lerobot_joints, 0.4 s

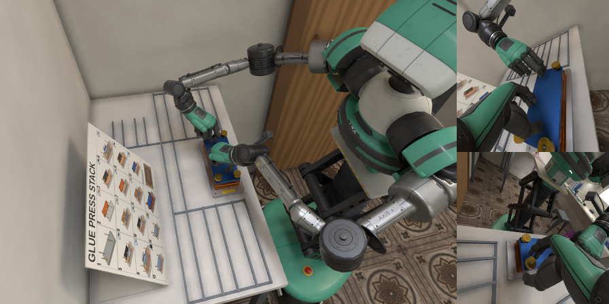R joints 70 38 -62 62 98 -111 -120, 488 -253 79, -1 0 -100, -82 57 0, 38, tips 15 20 125, 23 73 126, 6 73 125, -10 40 66, -22 39 60. L joints 80 22 -93 99 52 -45 33, 462 -118 75, 5 -8 -99, -57 82 -10, 37, tips 15 -21 124, 24 -73 125, 6 -73 126, -10 -40 66, -21 -39 59. Torso joints 263. Base. Camera 654 490 948, -20 -59 -78, -97 25 6
{"right_j1.pos": 69.5, "right_j2.pos": 38.3, "right_j3.pos": -61.9, "right_j4.pos": 62.4, "right_j5.pos": 98.3, "right_j6.pos": -110.9, "right_j7.pos": -120.0, "right_grip.pos": 40, "right_thumb_x.pos": 14.8, "right_thumb_y.pos": 20.0, "right_thumb_z.pos": 124.8, "right_index_x.pos": 23.3, "right_index_y.pos": 72.9, "right_index_z.pos": 125.6, "right_middle_x.pos": 5.9, "right_middle_y.pos": 73.4, "right_middle_z.pos": 125.1, "right_ring_x.pos": -9.8, "right_ring_y.pos": 40.3, "right_ring_z.pos": 66.0, "right_little_x.pos": -21.5, "right_little_y.pos": 39.0, "right_little_z.pos": 59.6, "left_j1.pos": 80.0, "left_j2.pos": 22.0, "left_j3.pos": -93.0, "left_j4.pos": 98.7, "left_j5.pos": 52.4, "left_j6.pos": -45.2, "left_j7.pos": 32.9, "left_grip.pos": 39, "left_thumb_x.pos": 15.0, "left_thumb_y.pos": -20.7, "left_thumb_z.pos": 124.5, "left_index_x.pos": 24.0, "left_index_y.pos": -72.7, "left_index_z.pos": 125.2, "left_middle_x.pos": 6.1, "left_middle_y.pos": -73.1, "left_middle_z.pos": 125.6, "left_ring_x.pos": -9.7, "left_ring_y.pos": -40.4, "left_ring_z.pos": 65.9, "left_little_x.pos": -21.4, "left_little_y.pos": -39.3, "left_little_z.pos": 59.4, "t1.pos": 262.9, "forward.pos": 0.0, "left.pos": 0.0, "turn_left.pos": 0.0}

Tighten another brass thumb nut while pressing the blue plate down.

{"right_j1.pos": 70.2, "right_j2.pos": 38.6, "right_j3.pos": -63.6, "right_j4.pos": 62.0, "right_j5.pos": 99.4, "right_j6.pos": -110.1, "right_j7.pos": -120.5, "right_grip.pos": 34, "right_thumb_x.pos": 14.8, "right_thumb_y.pos": 25.0, "right_thumb_z.pos": 124.8, "right_index_x.pos": 23.3, "right_index_y.pos": 67.9, "right_index_z.pos": 125.6, "right_middle_x.pos": 5.8, "right_middle_y.pos": 70.4, "right_middle_z.pos": 125.1, "right_ring_x.pos": -9.8, "right_ring_y.pos": 40.4, "right_ring_z.pos": 65.5, "right_little_x.pos": -21.7, "right_little_y.pos": 38.9, "right_little_z.pos": 59.3, "left_j1.pos": 78.8, "left_j2.pos": 21.9, "left_j3.pos": -93.5, "left_j4.pos": 98.0, "left_j5.pos": 50.8, "left_j6.pos": -43.8, "left_j7.pos": 33.3, "left_grip.pos": 37, "left_thumb_x.pos": 16.4, "left_thumb_y.pos": -22.2, "left_thumb_z.pos": 124.5, "left_index_x.pos": 24.0, "left_index_y.pos": -72.8, "left_index_z.pos": 125.2, "left_middle_x.pos": 6.1, "left_middle_y.pos": -73.1, "left_middle_z.pos": 125.6, "left_ring_x.pos": -9.7, "left_ring_y.pos": -40.7, "left_ring_z.pos": 65.9, "left_little_x.pos": -21.2, "left_little_y.pos": -39.4, "left_little_z.pos": 59.4, "t1.pos": 263.5, "forward.pos": 0.1, "left.pos": 0.0, "turn_left.pos": 0.0}
